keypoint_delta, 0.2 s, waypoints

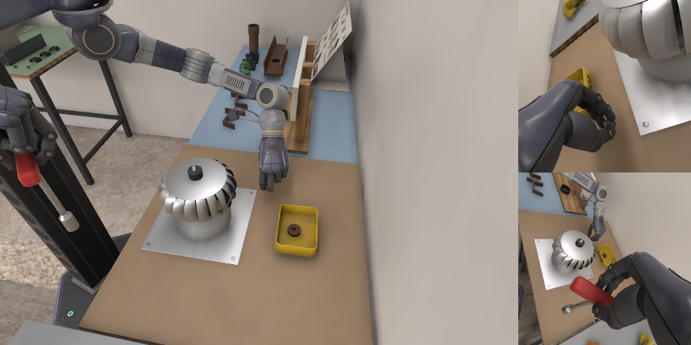R -327 280 327, 0 100 0, 83 0 55, 16, tips 15 29 124, 24 61 125, 6 61 126, -10 43 56, -22 41 51. L 21 614 599, 0 100 0, 0 0 100, 3, tips 15 -37 124, 24 -56 125, 5 -54 124, -10 -41 58, -21 -39 53. Base. Camera 665, 0 69 72, 100 0 0

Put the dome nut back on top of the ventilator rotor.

R500500500512499508487499492t503525491i497489496m500488495r500500500l500500500 L491453496499499495501499504t501489496i498507497m501505498r500500499l500499499
